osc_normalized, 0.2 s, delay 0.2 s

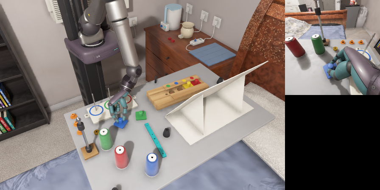R 525 -167 40, 57 -26 -78, -41 -91 0, 6, tips 15 31 124, 16 60 125, 7 44 71, -10 40 63, -21 39 57. Base. Camera 1052 -483 754, -55 48 -68, 66 75 -1

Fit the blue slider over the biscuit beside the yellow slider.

[0.007, 0.224, 0.063, 0.016, 0.019, 0.198, 1.00, 0.000, 0.000, 0.000, 0.000, 0.000, 0.000, 0.000, 0.001, -0.011, 0.000, -0.001, -0.008, -0.001, 0.003, -0.007, 0.000, 0.000, 0.000]
